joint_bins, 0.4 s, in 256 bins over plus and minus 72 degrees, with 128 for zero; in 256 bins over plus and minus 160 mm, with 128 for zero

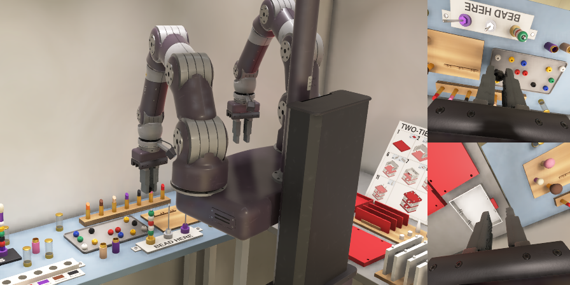R joints 24 10 42 93 0 36 0, 386 -338 240, -1 0 -100, 41 91 0, 26. L joints -25 35 30 89 0 26 18, 425 18 154, 1 0 -100, 12 99 0, 17. Torso joints 813. Base. Camera -883 1168 902, 64 -69 -33, -72 -69 5

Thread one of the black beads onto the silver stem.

128 128 128 128 128 128 128 70 117 119 134 140 128 119 137 30 128 128 128 128
